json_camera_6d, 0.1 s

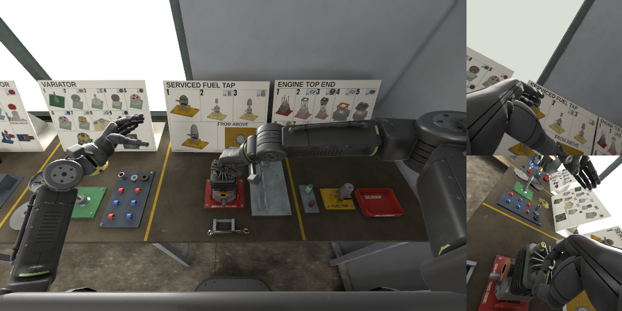R -9 56 576, 0 61 80, -91 -33 25, 0, tips 16 30 90, 16 48 93, 5 37 59, -8 34 54, -17 34 48. L -255 -72 528, 90 -17 41, 35 84 -42, 81, tips 13 10 103, 18 -89 104, 3 -89 105, -11 -90 102, -24 -88 86. Base. Head 0 53. Camera 677, 0 -60 -80
{"right": {"position": [-0.009, 0.056, 0.576], "rotation": [-0.415, 0.723, -0.553, -0.910, -0.332, 0.249], "gripper": 0.000, "thumb": [0.016, 0.030, 0.090], "index": [0.016, 0.048, 0.093], "middle": [0.005, 0.037, 0.059], "ring": [-0.008, 0.034, 0.054], "little": [-0.017, 0.034, 0.048]}, "left": {"position": [-0.255, -0.072, 0.528], "rotation": [0.268, -0.521, -0.810, 0.347, 0.837, -0.423], "gripper": 0.081, "thumb": [0.013, 0.010, 0.103], "index": [0.018, -0.089, 0.104], "middle": [0.003, -0.089, 0.105], "ring": [-0.011, -0.090, 0.102], "little": [-0.024, -0.088, 0.086]}, "base": [0.000, 0.000, 0.000], "head": [-0.001, 0.921]}

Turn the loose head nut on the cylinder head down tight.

{"right": {"position": [-0.008, 0.056, 0.576], "rotation": [-0.415, 0.723, -0.553, -0.910, -0.332, 0.250], "gripper": 0.006, "thumb": [0.017, 0.026, 0.089], "index": [0.014, 0.052, 0.092], "middle": [0.005, 0.037, 0.059], "ring": [-0.008, 0.034, 0.053], "little": [-0.017, 0.034, 0.048]}, "left": {"position": [-0.255, -0.072, 0.528], "rotation": [0.269, -0.520, -0.811, 0.347, 0.838, -0.422], "gripper": 0.081, "thumb": [0.013, 0.010, 0.103], "index": [0.018, -0.089, 0.104], "middle": [0.003, -0.089, 0.105], "ring": [-0.011, -0.090, 0.102], "little": [-0.024, -0.088, 0.086]}, "base": [0.000, 0.000, 0.000], "head": [-0.002, 0.921]}
